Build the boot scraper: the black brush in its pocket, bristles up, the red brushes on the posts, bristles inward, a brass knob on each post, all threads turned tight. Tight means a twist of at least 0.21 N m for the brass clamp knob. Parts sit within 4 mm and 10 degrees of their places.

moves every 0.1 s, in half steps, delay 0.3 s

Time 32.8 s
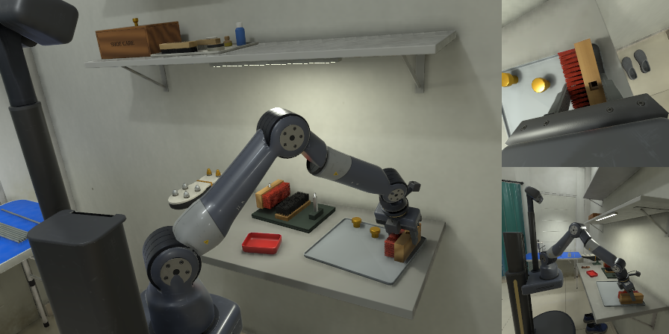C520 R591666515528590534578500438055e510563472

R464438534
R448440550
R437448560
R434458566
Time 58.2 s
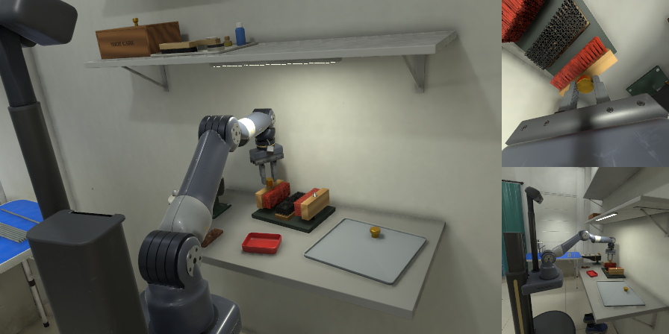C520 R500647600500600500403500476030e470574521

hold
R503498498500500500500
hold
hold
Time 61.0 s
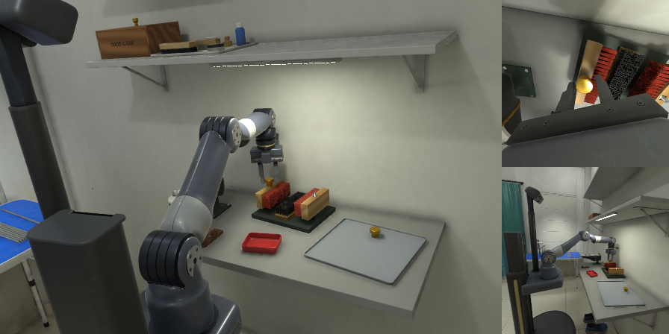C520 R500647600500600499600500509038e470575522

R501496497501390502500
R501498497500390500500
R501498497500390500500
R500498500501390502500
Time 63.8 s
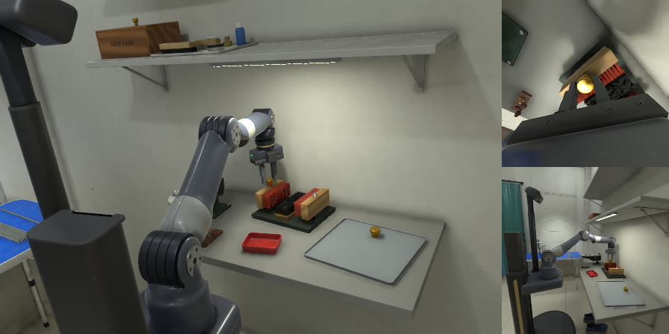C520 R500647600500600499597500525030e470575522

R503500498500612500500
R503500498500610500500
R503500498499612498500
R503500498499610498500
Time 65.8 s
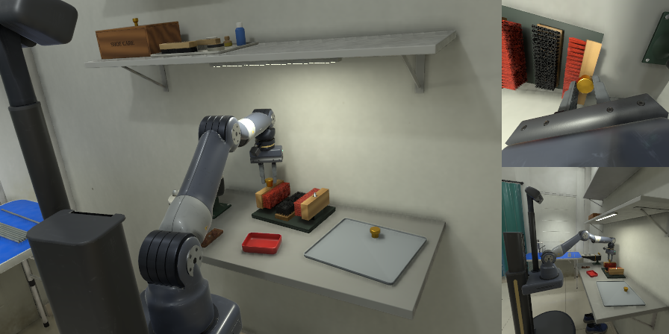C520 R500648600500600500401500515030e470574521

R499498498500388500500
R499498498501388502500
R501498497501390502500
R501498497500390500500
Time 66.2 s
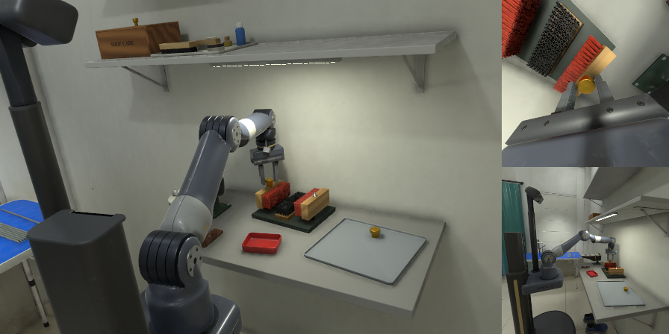C520 R500648600500600500413500451038e470574521

R499498498500390500500
R499498498500390500500
R501498497501388502500
R501498497501388502500
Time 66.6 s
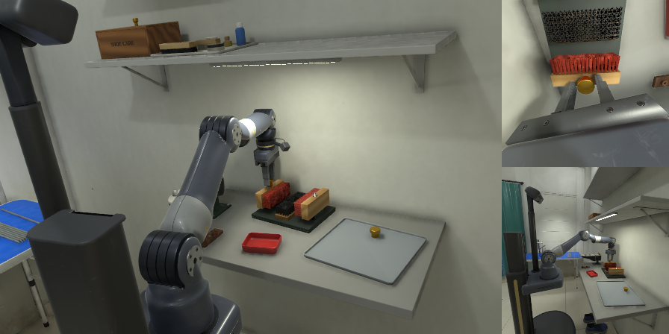C520 R500648600500600499478499403038e470575522

R501498497500392500500
R499498498500390500500
R499500498500388500500
R501500497501388502500
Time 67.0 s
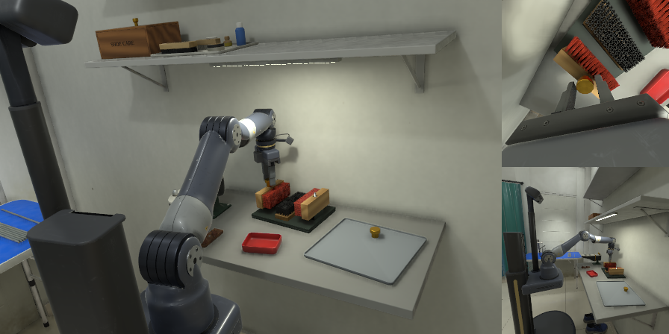C520 R500648600499600499557500418038e470575522

R501498497501390502500
R502498499500390500500
R499498498502390499500
R499498498501388502500
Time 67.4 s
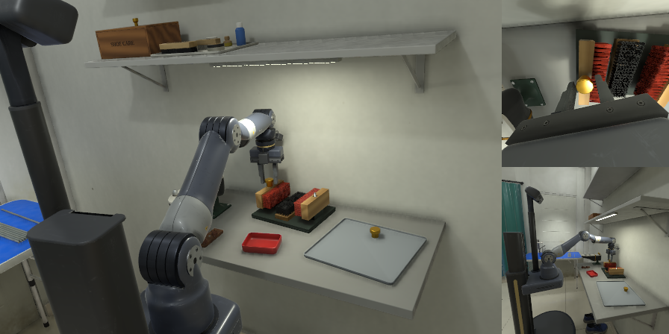C520 R500648600499600499599501488038e470575522

R501496497500390500500
R502500499500390500500
R499498498501390502500
R499498498501388502500
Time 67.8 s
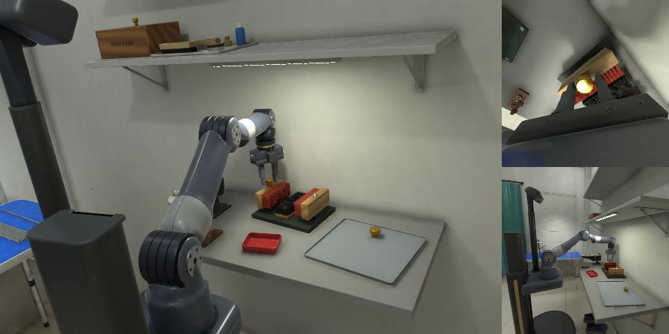C520 R500648600500600499575501566038e470575522

R501498497502390499500
R501498497502388499500
R499498498500388500500
R499498498500388500500
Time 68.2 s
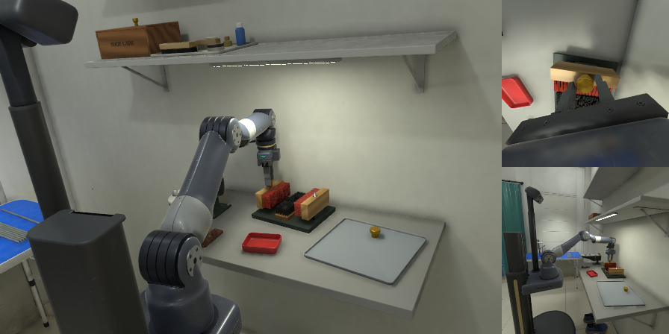C520 R500648600500600499502501600038e470574522

R501500497501398502500
R501498497501438502500
R501498497500476500500
R499498498
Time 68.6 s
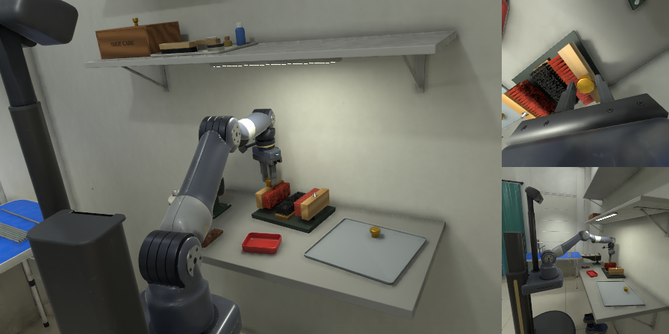C520 R500648600500600500428500569038e470574521

hold
hold
hold
R501498497500548500462
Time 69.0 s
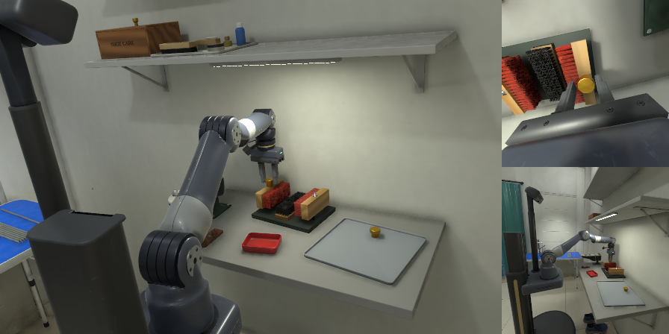C520 R500648600500600500416500554038e470574521

R501498497500594500500
R501498497500610500500
R503500496499610498500
R501500497499612498500
R501500497500612500500
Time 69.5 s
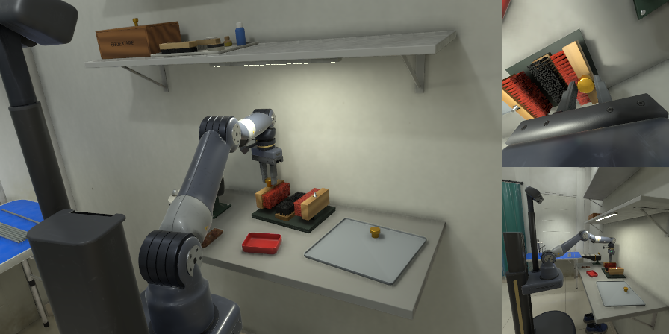C520 R500648600500600500447500585030e470574521

R501500497500612500500
R501500497499610498500
R502500499499610498500
R502500499500610500500
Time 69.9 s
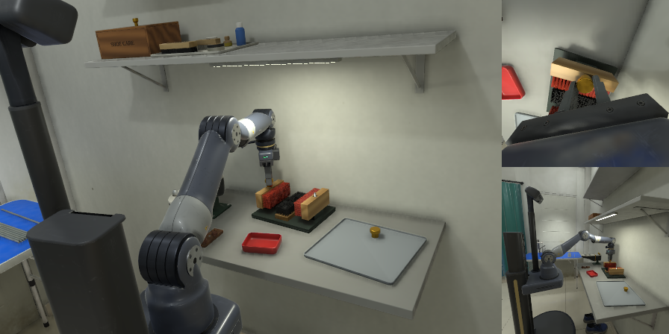C520 R500648600500600500528500596030e470574521

R502500499500610500500
R502500499500610500500
R502500499500612500500
R502500499500612500500
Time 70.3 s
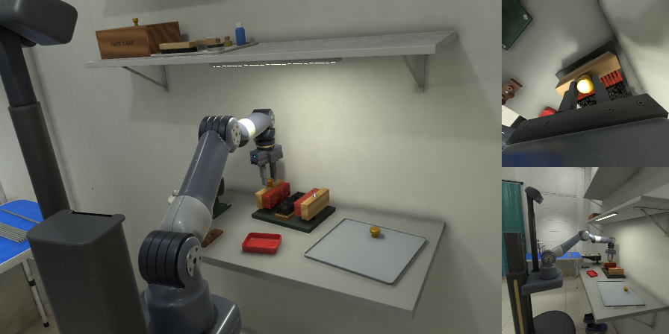C520 R500648600500600499590500544030e470574522

R502500499500610500500
R503500498500612500500
R503500498500612500500
R503500498499610498500
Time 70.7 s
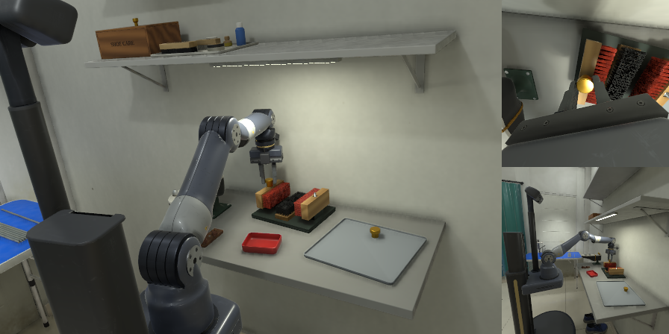C520 R500648600500600499593500463030e470574522

R503500498499610498500
R503500498499610498500
R503500498499610498500
R503500498499610498500
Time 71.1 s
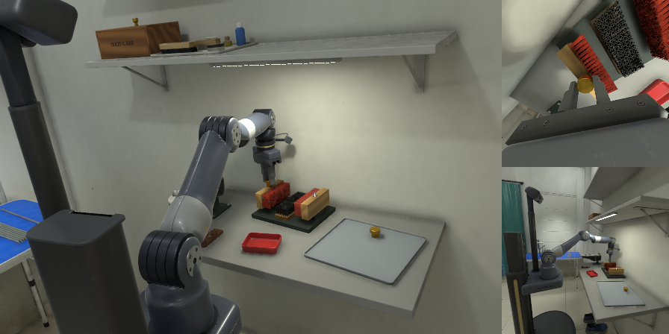C520 R499648600499600500534500406030e470574522

R503500498497612499500
R503500498497612499500
R503500498497610499500
R503500496498610501500
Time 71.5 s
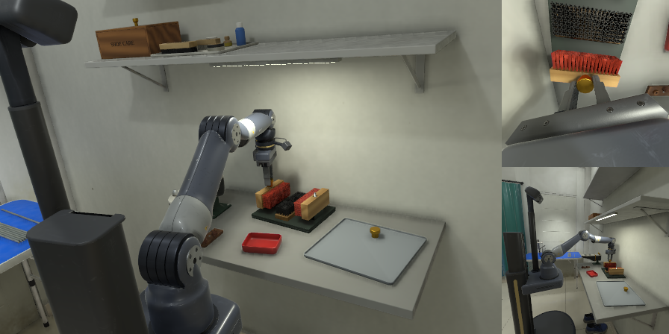C520 R499648600499600500453500412030e470574521

R503500496500612500500
R503500496500602500500
R503500496500564500500
hold
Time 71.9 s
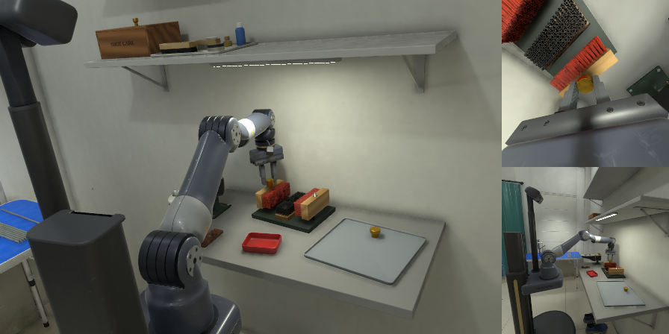C520 R500648600500600500403500476030e470574521

R503500496500504500500
hold
hold
R503500496500452500510
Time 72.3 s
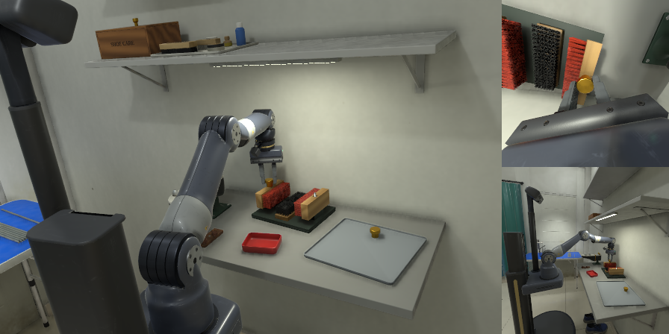C520 R500648600500600500401500515030e470574521

R503500496500406500508
R501498497500390500500
R499498498500390500500
R499498498500388500500
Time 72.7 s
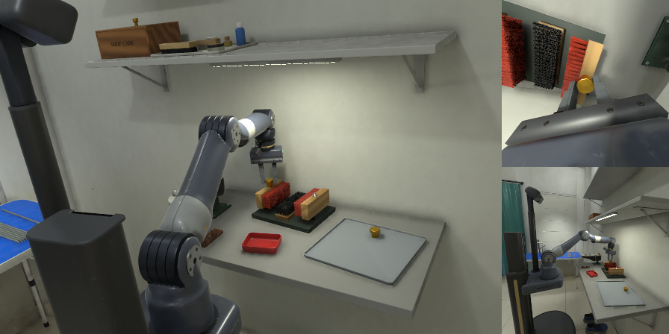C520 R500648600500600500400500491038e470574521

R499498498501390502500
R499498498501390502500
R501498497500390500500
R501498497500388500500
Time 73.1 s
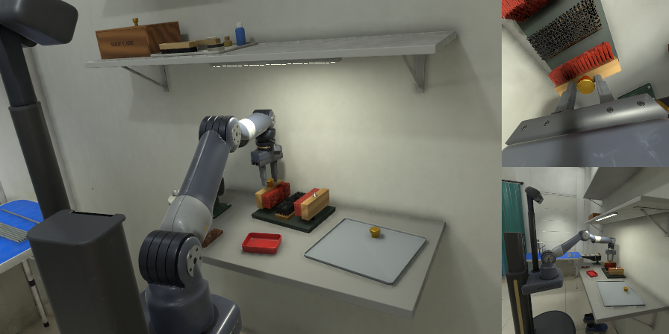C520 R500648600500600500440500420038e470574521

R501498497500388500500
R501498497500390500500
R499498498500388500500
R499498498500390500500
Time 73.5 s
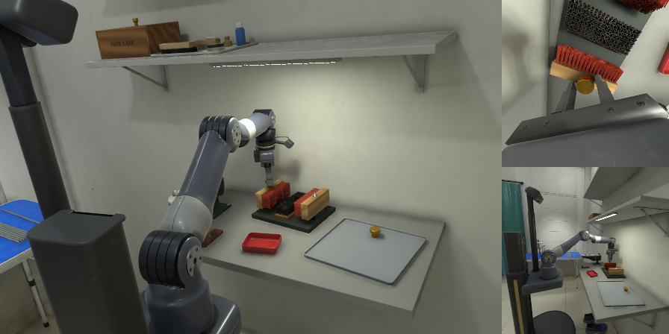C520 R500648600500600499519500402038e470574521

R499498498500390500500
R501498497501388502500
R501498497501390502500
R502498499500390500500
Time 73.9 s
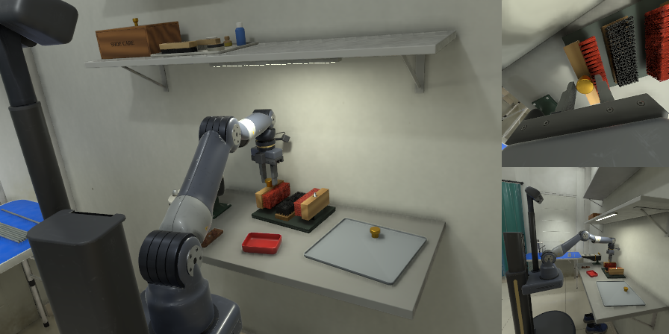C520 R500648600500600499586500449038e470574522

R499498498500390500500
R499500498500390500500
R501498497500390500500
R501498497500388500500
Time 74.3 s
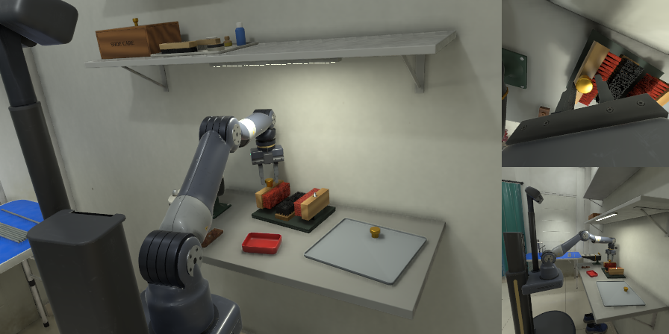C520 R500648600500600499596500529038e470575522

R501498497501390502500
R500498500501390502500
R500498500502390499500
R499500498502390499500
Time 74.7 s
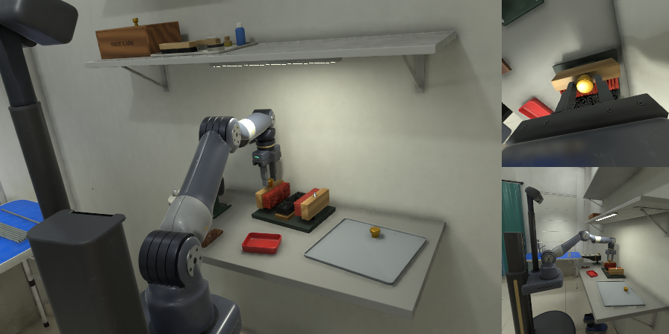C520 R500648600500600499542501591038e470575522

R500498496500390500500
R501498497500388500500
R501498497501396502500
R501498497501436502500
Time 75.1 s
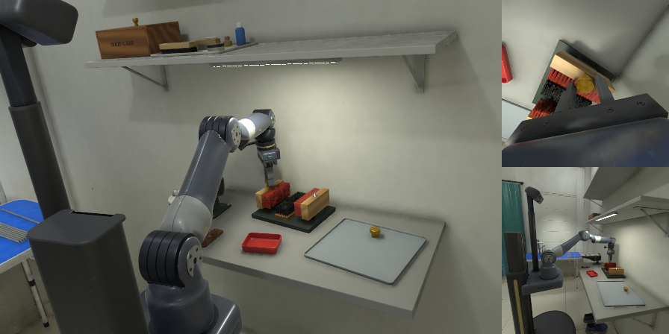C520 R500648600500600500461500592038e470574521

R501498497500478500500
hold
R499500498500500500500
hold
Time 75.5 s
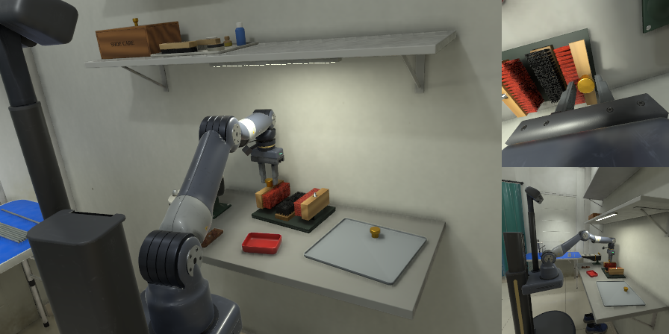C520 R500648600500600500416500554038e470574521

R499498498500508500462
R501498497500546500500
R501498497500588500500
R503498496500608500500
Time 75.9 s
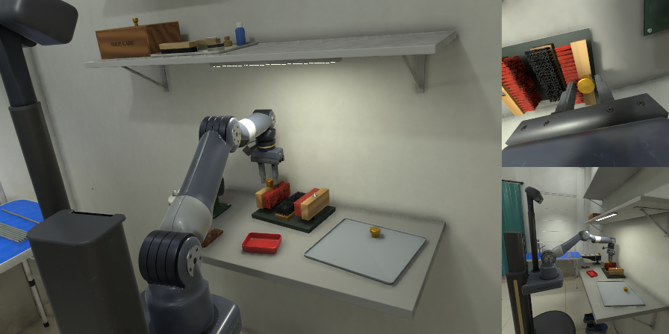C520 R500648600500600500416500555038e470574521

R501498497500610500500
R501498497499612498500
R501498497499612498500
R502498499499610498500
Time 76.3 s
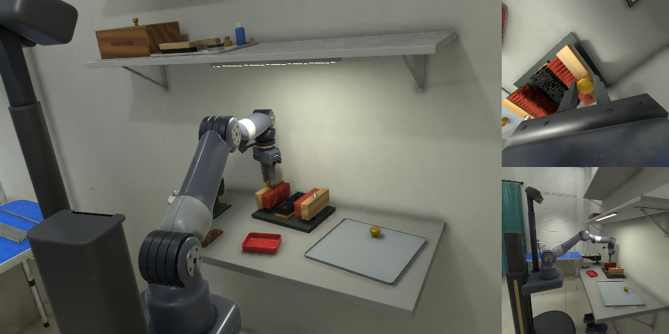C520 R500648600500600500465500594030e470574521

R502498499499610498500
R502498499499612498500
R502498499500612500500
R502498499500610500500
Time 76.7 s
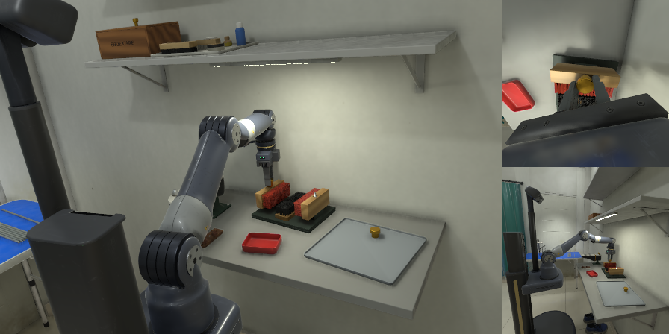C520 R500648600500600500547500588030e470574521

R502498499500610500500
R502498499500612500500
R503498498500612500500
R503498498500610500500
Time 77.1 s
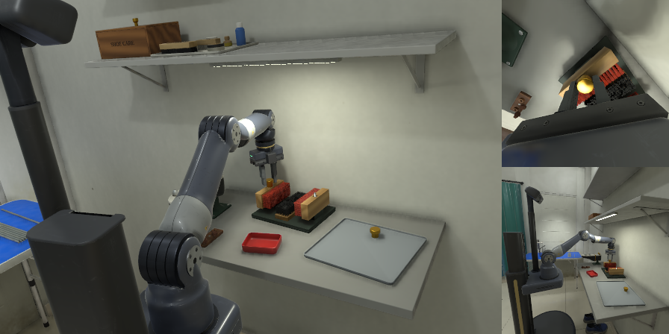C520 R500648600500600500597500525030e470574521

R503498498500610500500
R503498498500612500500
R503498498500612500500
R503498498500610500500
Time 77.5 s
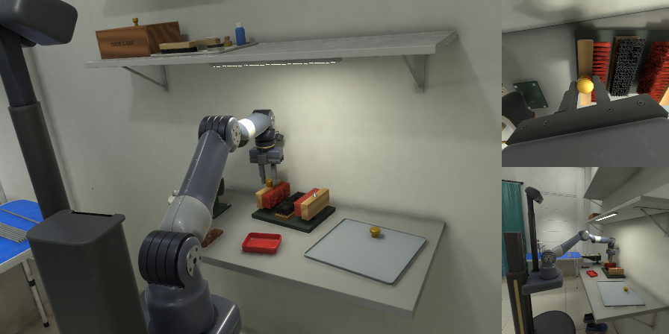C520 R500648600500600500583500444030e470574521

R503498498500610500500
R503498498500610500500
R503498498500612500500
R503498498500612500500
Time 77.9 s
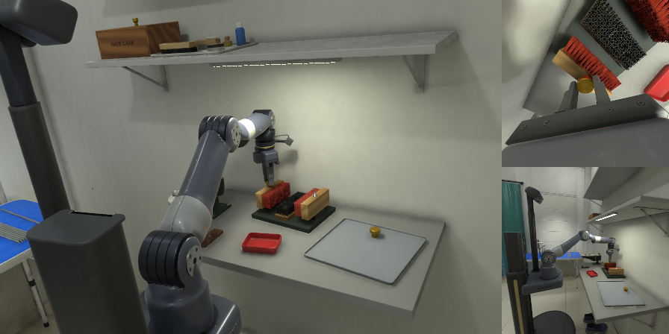C520 R499648600500600500515500401030e470574521

R503498498500610500500
R503498498500612500500
R503498498500610500500
R503498498498610501500
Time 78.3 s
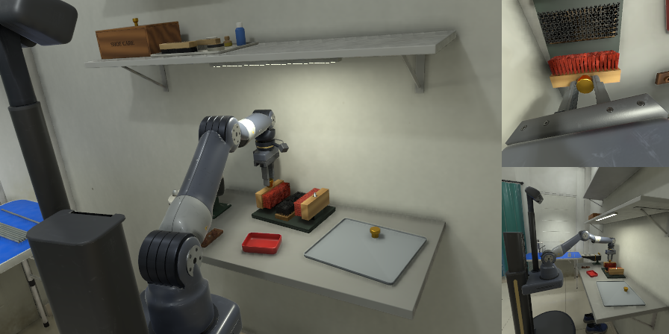C520 R500648600500600500436500423030e470574521

R503498496498604501500
R503498496500566500500
hold
hold
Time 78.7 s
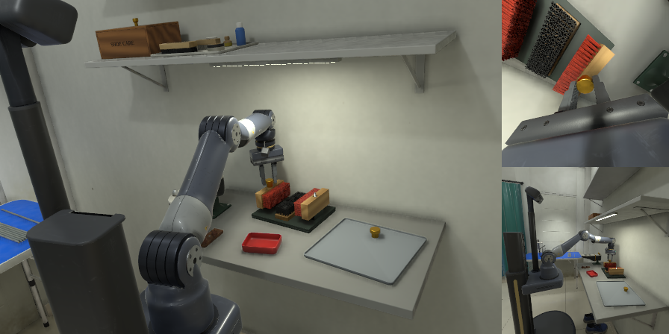C520 R500648600500600500400500495030e470574521

R503498496500500500500
hold
R503498496500492500510
R503498496500452500508
R501498497500410500500
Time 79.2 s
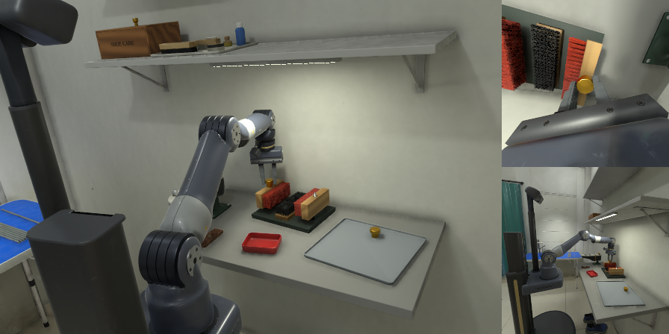C520 R500648600500600500401500515030e470574521

R500498500500392500500
R499500498500390500500
R501500497500390500500
R501498497500390500500
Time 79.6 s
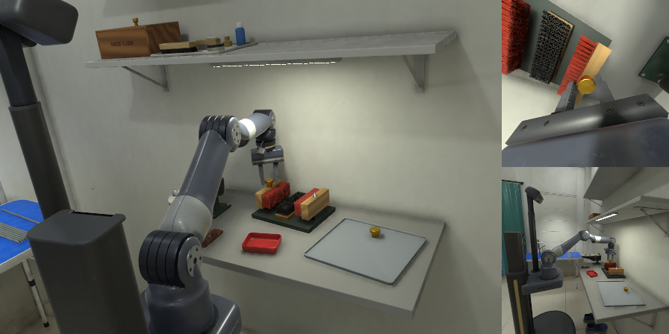C520 R500648600500600500405500470038e470574521

R499498498500390500500
R499498498500388500500
R501498497500388500500
R501498497498390501500
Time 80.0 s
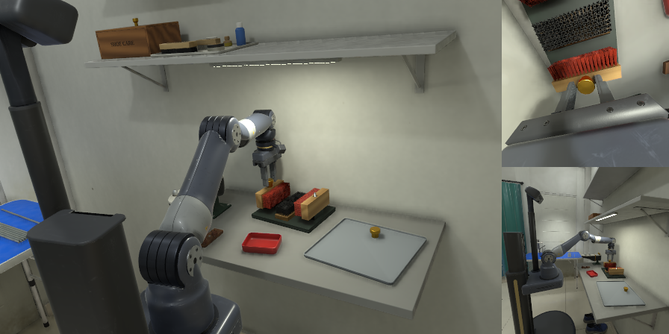C520 R500648600500600500458500409038e470574521

R501498497498390501500
R499500498501390502500
R499498498501390502500
R501498497500388500500
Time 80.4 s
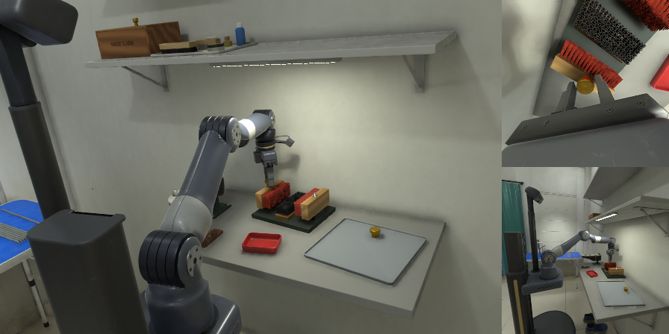C520 R500648600500600499539499408038e470575522

R501498497500388500500
R499498498500390500500
R499498498501390502500
R501498497501388502500
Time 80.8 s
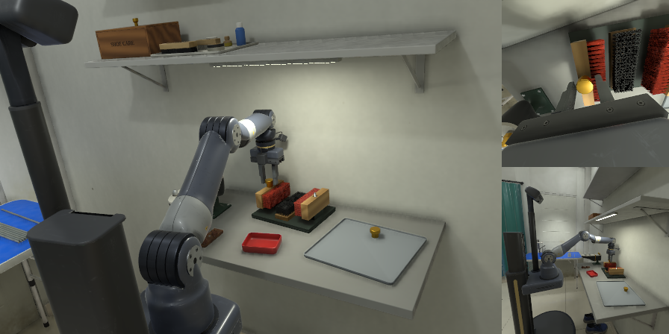C520 R500648600500600499595500468038e470575522

R501498497500390500500
R499498498500390500500
R499498498500388500500
R502498499500388500500
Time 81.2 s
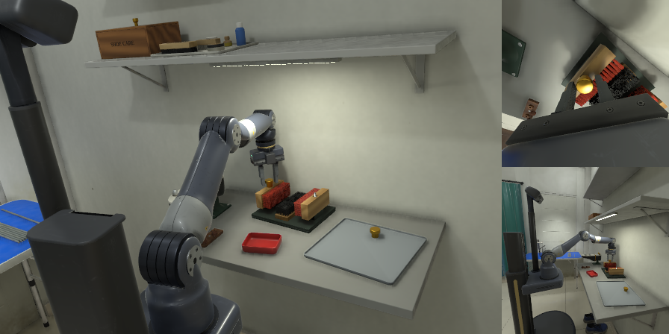C520 R500648600500600499588501548038e470575522

R501498497501390502500
R501500497501390502500
R501498497502390499500
R499498498502390499500
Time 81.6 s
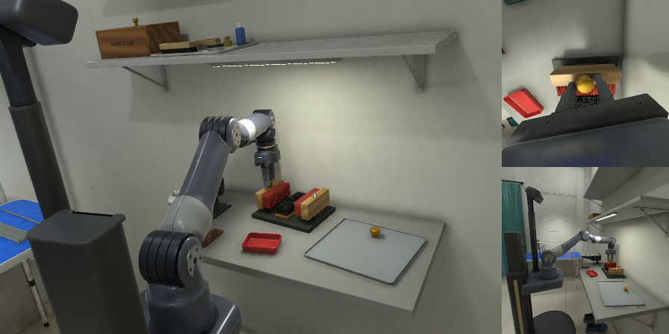C520 R500648600500600499523501597038e470575522

R499498498500388500500
R501498497500398500500
R501498497501436502500
R499498498501476502500
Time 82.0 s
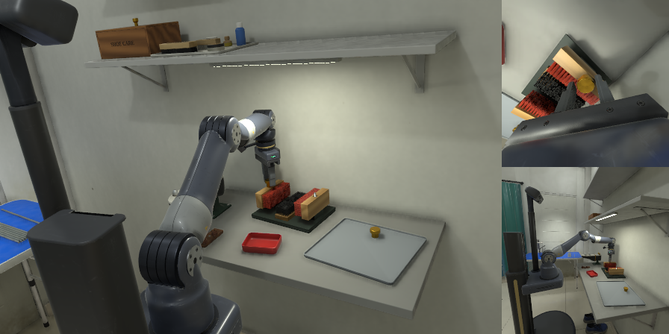C520 R500648600500600500443500582038e470574522

R499500498500496500500
hold
R501498497500508500462
R501498497500548500500
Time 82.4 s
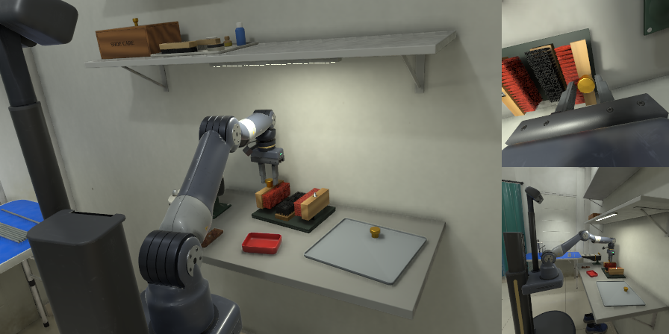C520 R500648600500600500416500554038e470574521

R501498497500588500500
R503498496500606500500
R501498497499612498500
R501498497499612498500
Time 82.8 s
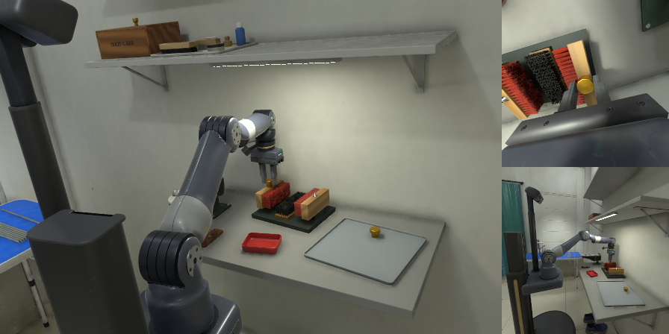C520 R500648600500600500431500573030e470574521

R501498497500610500500
R502498499500610500500
R502498499498610501500
R502498499498612501500
